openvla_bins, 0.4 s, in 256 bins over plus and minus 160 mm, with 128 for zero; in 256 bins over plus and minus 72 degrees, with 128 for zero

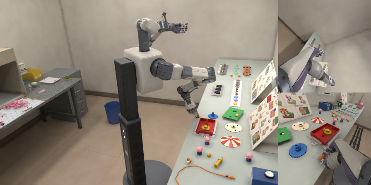R 459 168 1851, 52 79 33, -6 42 -90, 3, tips 16 33 124, 16 59 125, 6 44 70, -9 40 61, -20 39 55. L 382 -546 1903, 98 -4 -17, -16 7 -98, 96, tips 15 12 123, 21 -106 124, 4 -106 125, -13 -107 122, -28 -104 102. Base. Camera 990, -8 -91 -42

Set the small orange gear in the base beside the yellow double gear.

128 125 126 128 128 128 0 128 128 128 128 128 128 128 128 125 128 129 125 127 129 126 128 128 128 128 128 128 255 128 128 128 128 128 128 128 128 128 128 128 128 128 128 128 128 128 128
